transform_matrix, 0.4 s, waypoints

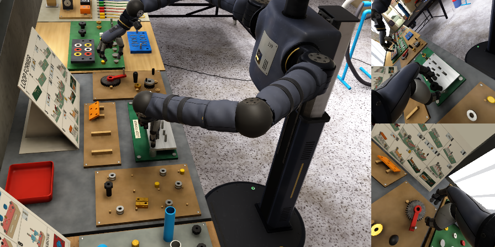R 621 -366 112, 0 0 -100, 99 16 0, 42, tips 15 18 124, 24 75 125, 6 75 125, -10 40 66, -21 39 60. L 518 133 83, -1 1 -100, 25 97 1, 30, tips 15 -24 125, 23 -70 126, 6 -69 125, -10 -40 64, -22 -40 57. Base. Camera 685 1109 890, -21 -77 -60, -97 21 8
right matrix: -0.158 0.987 0.003 0.621 0.987 0.158 0.001 -0.366 0.001 0.003 -1.000 0.112; gripper: 0.042; thumb: 0.015 0.018 0.124; index: 0.024 0.075 0.125; middle: 0.006 0.075 0.125; ring: -0.010 0.040 0.066; little: -0.021 0.039 0.060
left matrix: -0.969 0.247 -0.010 0.518 0.247 0.969 0.012 0.133 0.013 0.009 -1.000 0.083; gripper: 0.030; thumb: 0.015 -0.024 0.125; index: 0.023 -0.070 0.126; middle: 0.006 -0.069 0.125; ring: -0.010 -0.040 0.064; little: -0.022 -0.040 0.057
base: 0.000 0.000 0.000

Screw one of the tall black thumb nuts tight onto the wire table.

right matrix: -0.158 0.987 0.004 0.620 0.987 0.158 0.001 -0.367 0.000 0.004 -1.000 0.112; gripper: 0.041; middle: 0.006 0.076 0.125; ring: -0.010 0.041 0.065
left matrix: -0.920 -0.392 -0.001 0.518 -0.392 0.920 0.008 0.133 -0.002 0.007 -1.000 0.084; thumb: 0.016 -0.023 0.124; index: 0.023 -0.069 0.126; middle: 0.007 -0.069 0.125; ring: -0.010 -0.040 0.065; little: -0.022 -0.040 0.058
